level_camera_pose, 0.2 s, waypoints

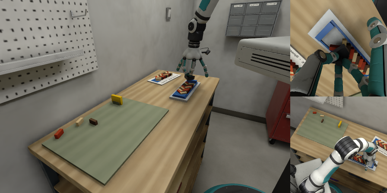R 250 292 875, -4 100 2, -60 -1 -80, 11, tips 0 -13 146, 90 -30 145, 8 11 147, -8 11 146, -89 -29 145. Base. Camera 1207, -1 45 90, 100 3 0
R563573469496600502440499420011t500500500i500500500m500500500r500500500l500500500 B500500500

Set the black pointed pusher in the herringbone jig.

R567576475496600502447500415000t500508495m496494496r504494496
